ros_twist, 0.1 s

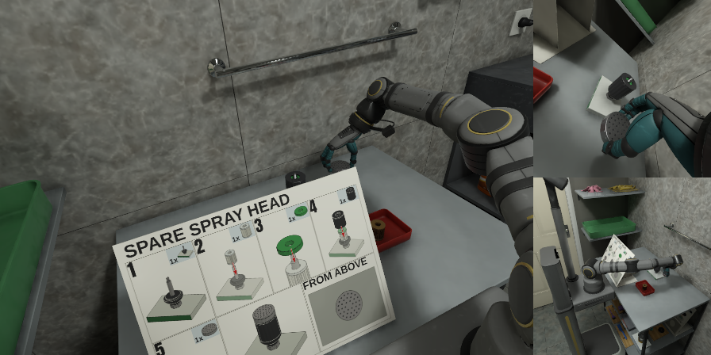R 609 -95 110, 0 -1 -100, 36 93 -1, 47, tips 13 9 105, 18 68 105, 3 69 105. Base. Camera 4 336 575, 79 -28 -55, -40 -91 -10

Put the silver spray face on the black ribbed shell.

twist: {linear: {x: 0.023, y: 0.207, z: 0.094}, angular: {x: 0.07, y: -0.02, z: 0.25}}
gripper: {position: 0.032}
thumb: {thumb_x: -0.001, thumb_y: -0.025, thumb_z: 0.009}
index: {index_x: 0.000, index_y: 0.000, index_z: 0.000}
middle: {middle_x: 0.000, middle_y: 0.000, middle_z: 0.000}
cmd_vel: {linear: {x: 0.000, y: 0.000}, angular: {z: 0.00}}
